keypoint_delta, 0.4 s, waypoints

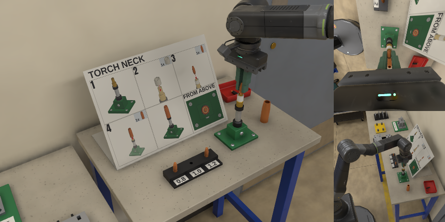R 203 563 869, 0 100 0, -66 0 76, 10. Camera 1574, -2 60 80, 100 3 0

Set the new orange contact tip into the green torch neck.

R501502498479499501521500496
